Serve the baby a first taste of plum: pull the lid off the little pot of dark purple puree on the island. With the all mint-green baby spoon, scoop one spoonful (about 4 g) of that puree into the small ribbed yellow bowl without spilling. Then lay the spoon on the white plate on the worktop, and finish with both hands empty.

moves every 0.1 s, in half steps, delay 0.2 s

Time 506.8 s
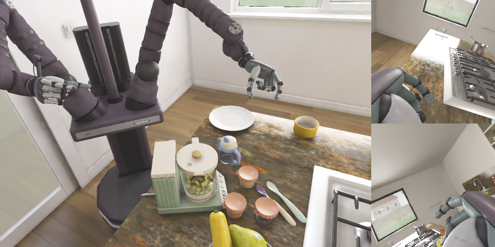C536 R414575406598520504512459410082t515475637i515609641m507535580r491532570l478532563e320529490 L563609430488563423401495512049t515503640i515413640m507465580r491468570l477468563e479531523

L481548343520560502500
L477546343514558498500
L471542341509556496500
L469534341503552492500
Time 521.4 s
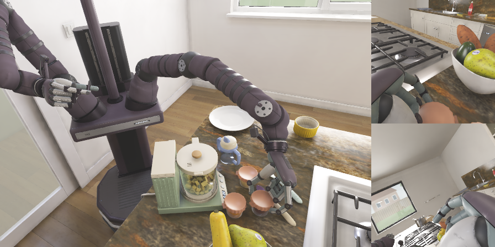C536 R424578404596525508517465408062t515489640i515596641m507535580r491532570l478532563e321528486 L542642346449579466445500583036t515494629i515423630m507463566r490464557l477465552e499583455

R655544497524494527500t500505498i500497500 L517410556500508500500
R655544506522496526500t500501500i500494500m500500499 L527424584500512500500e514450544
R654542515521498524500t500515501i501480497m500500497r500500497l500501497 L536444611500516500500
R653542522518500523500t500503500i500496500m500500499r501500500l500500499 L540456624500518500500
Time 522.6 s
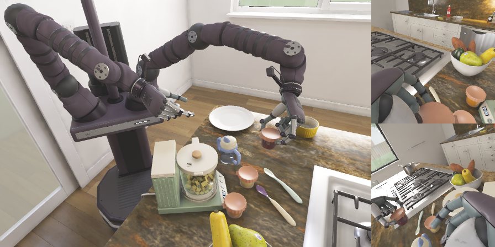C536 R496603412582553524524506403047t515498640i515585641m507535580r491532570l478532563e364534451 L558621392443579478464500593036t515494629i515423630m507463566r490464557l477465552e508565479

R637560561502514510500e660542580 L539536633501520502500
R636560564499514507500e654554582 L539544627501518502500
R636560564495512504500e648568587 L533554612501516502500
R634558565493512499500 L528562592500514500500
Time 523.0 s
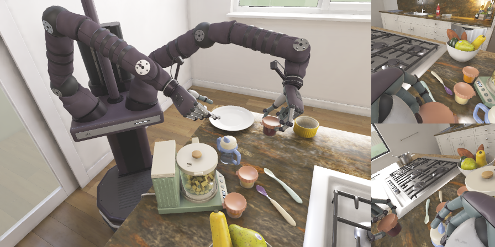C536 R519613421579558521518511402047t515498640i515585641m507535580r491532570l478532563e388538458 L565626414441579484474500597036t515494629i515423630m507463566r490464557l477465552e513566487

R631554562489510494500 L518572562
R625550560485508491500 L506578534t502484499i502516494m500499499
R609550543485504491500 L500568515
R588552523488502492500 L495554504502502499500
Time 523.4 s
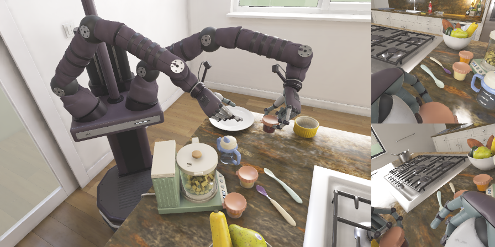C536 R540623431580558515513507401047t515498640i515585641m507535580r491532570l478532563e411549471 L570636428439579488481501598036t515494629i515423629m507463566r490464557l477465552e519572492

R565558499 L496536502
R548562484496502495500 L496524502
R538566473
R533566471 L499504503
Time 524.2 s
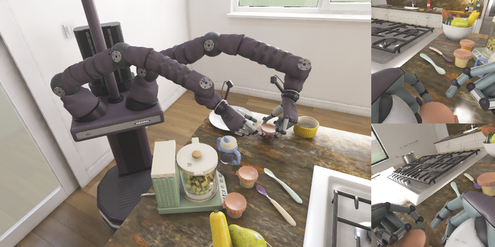C536 R561642429582556510512501401047t515498640i515585641m507535580r491532570l478532563e430577475 L570647429439579489482500598037t516495630i515424629m507462565r490464557l477465552e521577492

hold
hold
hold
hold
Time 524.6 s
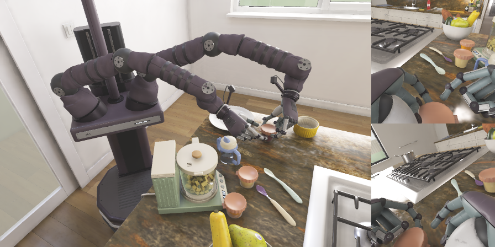C536 R562645428582556510511501401047t515498640i515585641m507535580r491532570l478532563e432581473 L570647429440579489482500598037t516495630i515424629m507462565r490464557l477465552e521577492

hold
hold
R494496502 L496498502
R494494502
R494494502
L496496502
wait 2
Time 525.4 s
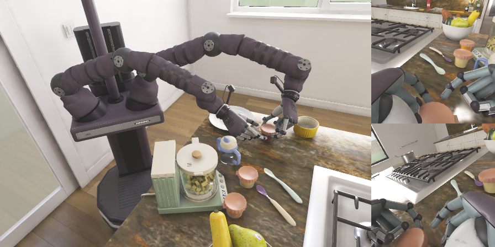C536 R562645428582556510511500401047t515498640i515585641m507535580r491532570l478532563e432581473 L570647429439579489482500598037t516495630i515424629m507462565r490464557l477465552e521577492

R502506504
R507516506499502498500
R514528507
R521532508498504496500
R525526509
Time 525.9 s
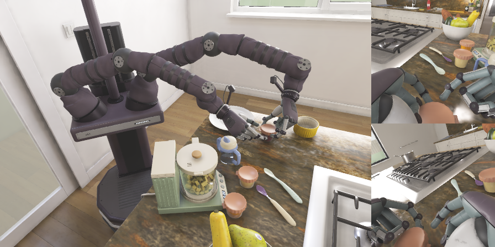C536 R563646428582556510511500401047t515498640i515585641m507535580r491532570l478532563e432582473 L570647429440579489482500598037t516495630i515424629m507462565r490464557l477465552e521577492

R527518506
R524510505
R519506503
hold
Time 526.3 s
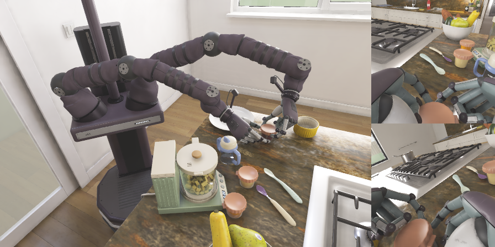C536 R567651429583555508510500400047t515498640i515585641m507535580r491532570l478532563e435590473 L570647429440579489482500598037t516495630i515424629m507462565r490464557l477465552e521577492

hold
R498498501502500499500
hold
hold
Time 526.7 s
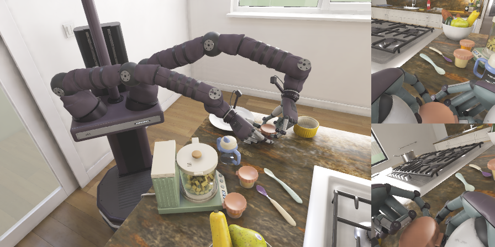C536 R570652429583555508510500400047t515498640i515585641m507535580r491532570l478532563e435595471 L570647429440579489482500598037t516495630i515424629m507462565r490464557l477465552e521577492

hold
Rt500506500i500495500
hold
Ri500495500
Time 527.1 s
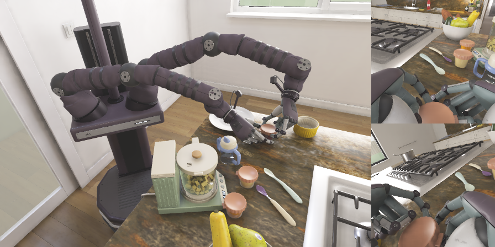C536 R570652429583555508509501400046t515498640i515585641m507535580r491532570l478532563e435596470 L570647429439579489482500598037t516495630i515424629m507462565r490464557l477465552e521577492

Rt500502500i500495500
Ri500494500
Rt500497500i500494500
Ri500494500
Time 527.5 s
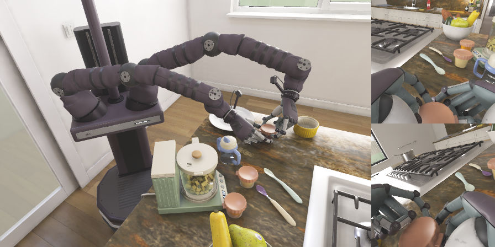C536 R570652429583555508509500400037t515504640i515577641m507535580r491532570l478532563e435596470 L570647429439579489482500598037t516495630i515424629m507462565r490464557l477465552e521577492

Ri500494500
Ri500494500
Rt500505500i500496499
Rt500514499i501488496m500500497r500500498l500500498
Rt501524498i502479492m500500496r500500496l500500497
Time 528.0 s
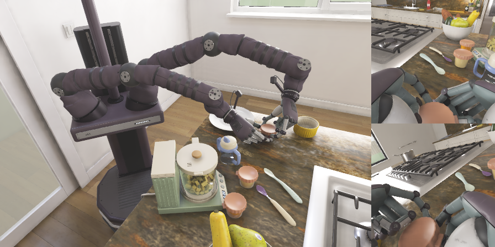C536 R570652429583555508509500400036t515502640i515570641m507535580r491532570l478532563e435596470 L570647429439579489482500598037t516495630i515424628m507462565r490464557l477465552e521577492

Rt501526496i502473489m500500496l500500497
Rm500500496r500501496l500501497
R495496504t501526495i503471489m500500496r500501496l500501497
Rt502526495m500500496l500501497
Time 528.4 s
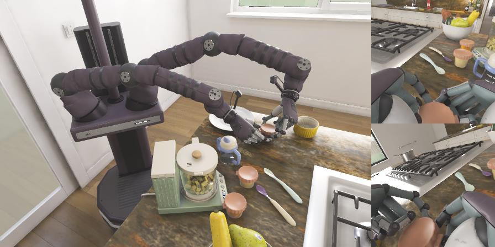C536 R570652429583555508510500400025t515511640i515567640m507535576r491532567l478532560e435596470 L570647429439579489482499598037t516496630i515425628m507462565r490464557l477465552e521577492

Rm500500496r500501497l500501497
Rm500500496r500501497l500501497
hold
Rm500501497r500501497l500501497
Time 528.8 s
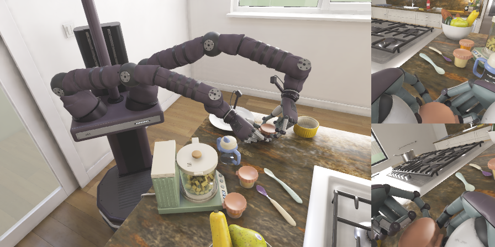C536 R570652429583555508510500400025t515511639i514567640m507535571r491534562l478533556e435595470 L570647429439579490482499598037t516495630i516425628m507462565r490464557l477465552e521577492

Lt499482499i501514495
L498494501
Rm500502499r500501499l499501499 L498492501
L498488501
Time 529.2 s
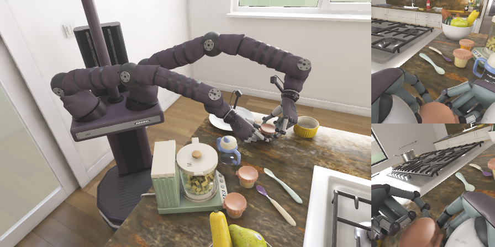C536 R570652429583555508510500400025t515512639i514567640m507536567r491535559l478535552e435595470 L570647429439579490482499598037t516495630i515425628m507462565r490464557l477465552e521577492

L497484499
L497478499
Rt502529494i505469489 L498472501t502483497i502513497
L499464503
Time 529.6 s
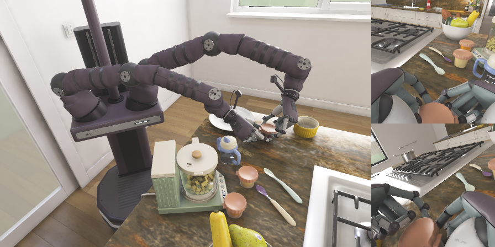C536 R570651429583554508510500400026t515511640i514567640m507538566r491536558l477536551e435595470 L570646429439579490482499598037t514495630i515425628m507462565r490464557l477465552e521576492

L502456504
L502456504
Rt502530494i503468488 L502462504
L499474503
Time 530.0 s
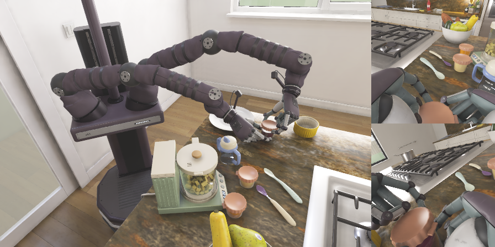C536 R570652429583555508510501400026t515511640i516566641m507538566r491536558l477536551e435595470 L570641429440579489482500598036t515494629i515423629m507462565r490464557l477465552e520575492

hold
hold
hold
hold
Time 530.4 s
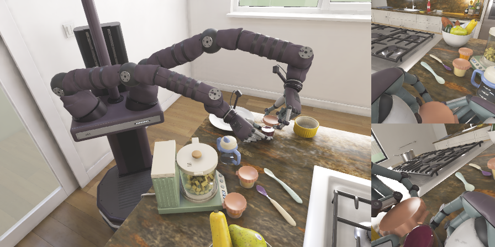C536 R570652429583555508510500400026t513510640i521565641m507538566r491536558l477536551e435595470 L571636429440579489482500598036t516494629i515423629m507462565r490464557l477465552e519574492

hold
hold
hold
hold
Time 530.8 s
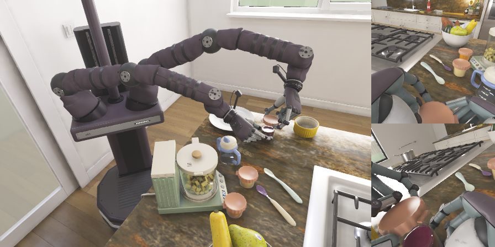C536 R570652429583555508510500400026t513511640i521565642m507538566r491536558l477536551e435595470 L571636429440579489482500598036t516494629i515423629m507462565r490464557l477465552e519574492

hold
hold
hold
Rt504531493i498468486 L499496498500498500500
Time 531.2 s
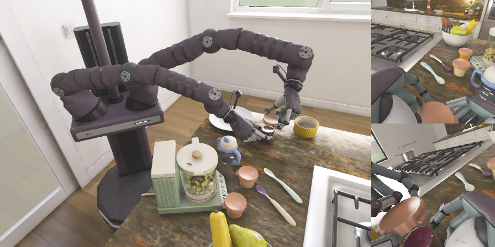C536 R570652429583555508510500400026t513511640i521565642m507538566r491536558l477536551e435595470 L571636429440579489482500598036t516494629i515423629m507462565r490464557l477465552e519574492

Rt503526495i497473488m500499501r500500501l501499501 L511490489500490500500
Rt503510499i496491496m500498506r500498506l501498505 L527484476500480500500
Rt503493500i497513499m500499509r500498506l501497508 L538484458500464500500
Rt502488500i499519500m500498512r500496509l500499507 L545486442500450500500
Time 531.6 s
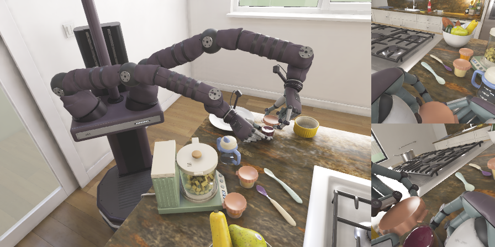C536 R570652429583555508510500400026t512510640i519565641m507538566r491536558l477535552e435595470 L571636429440579488481500598036t516494629i515423629m507462565r490464557l477465552e520574492

Rt501487500i499521500r500498508l500499506 L542494430499440498500
Rt500493500i499510500 L537500428499434498500t499484498i501515495
Rt500499500i500502500r500500502l500499502 L530510428499432498500
Ri500498500 L526518433499436498500
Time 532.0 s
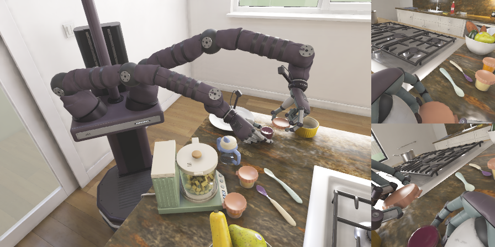C536 R570652429583555508510500400045t515499640i515584641m507535579r491532568l478533561e435595470 L578634420443579475459499591036t516494629i515423629m507462565r490464557l477465552e519573491

L521536441499444498500
R496496502 L515552453499456498500
R489492500 L505574465499472498500
R480484500 L500586478
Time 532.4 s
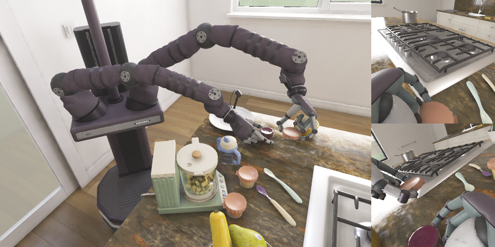C536 R570652429583555508510500400047t515498640i515586641m507535580r491532570l478532563e435595470 L584637407456579457430499571036t514494629i515423629m507462565r490464557l477465552e514567488

R468474501 L495578489
R460464502 L495560498
R453448507 L496540502
R452434514 L496526502
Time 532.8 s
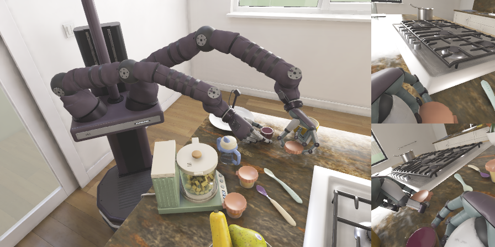C536 R568650429584554508510500400047t515498640i515585641m507535580r491532570l478532563e435591472 L585650402461579452422500563036t514494629i515423629m507462565r490464557l477465552e515570485

R451416527 L496516502t502484498
R449404535
R440398532500498504500
R428404520501498508500
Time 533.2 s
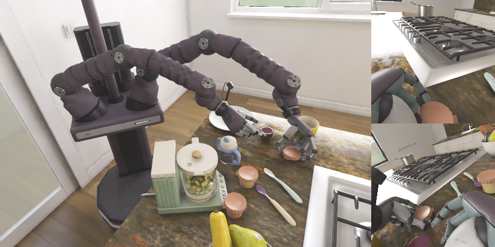C536 R561641431584554508510500400047t515498640i515585641m507535580r491532570l478532563e431577477 L585655402461579452422500562036t515494629i515423629m507462565r490464557l477465552e516573485

R404418495502496514500
R384432478503494518500
R368440461503490518500
R361444450503488516500
